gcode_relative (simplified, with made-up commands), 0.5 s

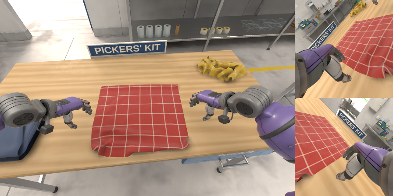R 418 -248 892, 4 2 -100, 92 40 4, 60, tips 15 9 125, 21 84 125, 4 85 125, -12 85 122. L 424 233 891, 0 -1 -100, -82 57 -1, 60, tips 15 -9 124, 21 -84 125, 4 -84 126, -12 -85 122. Base. Head -5 52. Camera 123 -7 1384, 61 -5 -79, -9 -100 0

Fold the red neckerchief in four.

T1 G91 G1 X30.5 Y0.1 Z0.3 A-0.7 B1.9 C-6.8 S60.6
T2 G91 G1 X40.1 Y7.0 Z1.3 A0.3 B0.3 C11.1 S60.2
